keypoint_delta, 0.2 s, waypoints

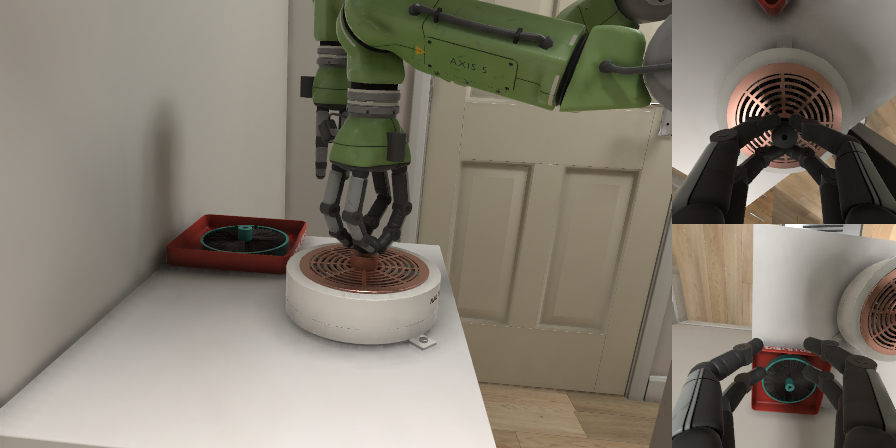R 1 155 820, 0 100 0, 3 0 -100, 44, tips 19 -30 147, 18 30 147, -18 30 147, -18 -30 146. L 45 204 608, 1 100 0, 78 -1 62, 8, tips 19 13 146, 18 -12 146, -18 -5 144, -18 8 145. Base. Camera 298, 1 29 96, 100 -5 0

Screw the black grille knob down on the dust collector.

R500500500499500504500500495t500500500i500500500m500499499r500500500 L500499501499500523497499475t499510501i500489501m500481503r500516501 B500500500
